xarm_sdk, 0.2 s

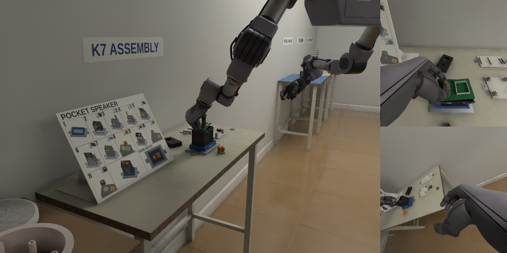R 475 -77 193, -66 63 -41, 75 48 -46, 43, tips 15 18 124, 23 76 126, 5 76 125, -11 40 66, -27 37 59. L 280 470 115, 36 -43 -83, -43 -86 26, 2, tips 15 -34 124, 21 -59 125, 5 -45 63, -12 -43 56, -28 -40 51. Base. Camera -999 869 491, 93 -26 -27, -27 -96 0
right.set_servo_cartesian([474.7, -77.0, 193.4, -131.7, -52.1, 81.5])
right.set_gripper_position(383)
right.move_thumb(15.2, 17.7, 124.2)
right.move_index(23.1, 76.1, 125.6)
right.move_middle(5.0, 75.6, 125.0)
right.move_ring(-11.3, 40.4, 66.0)
right.move_little(-27.0, 37.4, 59.4)
left.set_servo_cartesian([280.1, 470.5, 115.3, 162.6, -29.9, -17.7])
left.set_gripper_position(21)
left.move_thumb(15.2, -34.4, 124.2)
left.move_index(21.5, -59.0, 125.3)
left.move_middle(5.0, -44.7, 63.1)
left.move_ring(-11.8, -43.2, 55.9)
left.move_little(-27.7, -39.9, 51.2)
base.move(0.0, 0.0, 0.0)

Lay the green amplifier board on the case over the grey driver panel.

right.set_servo_cartesian([474.6, -76.9, 193.4, -131.7, -52.1, 81.5])
right.move_thumb(15.0, 17.2, 124.2)
right.move_index(23.4, 76.1, 125.5)
right.move_middle(5.0, 75.7, 125.0)
right.move_ring(-11.4, 40.4, 66.1)
right.move_little(-27.2, 37.4, 59.5)
left.set_servo_cartesian([279.2, 469.6, 113.1, 167.3, -31.2, -20.1])
left.set_gripper_position(0)
left.move_thumb(19.4, -51.0, 118.9)
left.move_index(20.5, -42.1, 118.4)
left.move_middle(5.0, -44.7, 63.0)
left.move_ring(-11.7, -43.2, 55.9)
left.move_little(-27.5, -40.0, 51.1)
base.move(-0.1, 0.0, 0.0)
